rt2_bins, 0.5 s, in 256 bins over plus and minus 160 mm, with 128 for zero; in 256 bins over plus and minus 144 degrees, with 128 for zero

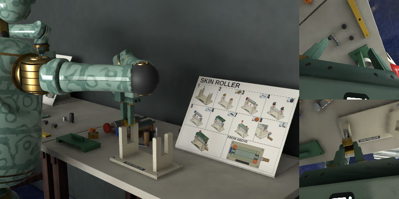R 406 -260 146, 1 0 -100, 0 -100 0, 23. L 400 298 233, 0 -1 -100, -71 70 -1, 110. Base. Camera -495 -1299 547, 68 70 -23, 71 -70 -1

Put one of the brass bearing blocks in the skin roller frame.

0 127 129 86 128 128 128 224 128 128 128 128 128 128 0 128 128 128
